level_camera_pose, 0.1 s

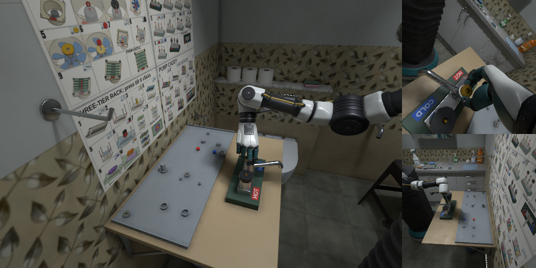R 169 511 599, 0 100 0, -9 0 -100, 29, tips 15 23 124, 24 68 125, 6 67 125, -10 40 66, -21 39 60. Base. Camera 638, -2 55 84, 100 3 0
R542628400500600500491500400029t500500500i500500500m500500500r500500500l500500500 B500500500

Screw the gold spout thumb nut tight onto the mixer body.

R542628400500600500480500402027t500499500i500496500m500497500l501500499
